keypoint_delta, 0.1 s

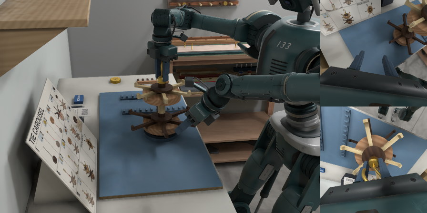R 10 509 1273, 0 100 0, 64 0 -76, 29. L 77 560 1002, -52 78 35, 56 1 83, 52. Base. Camera 756, 0 44 90, 100 -1 0

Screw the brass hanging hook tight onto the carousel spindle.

R500502500527501482473501518 L500501500 B500500500
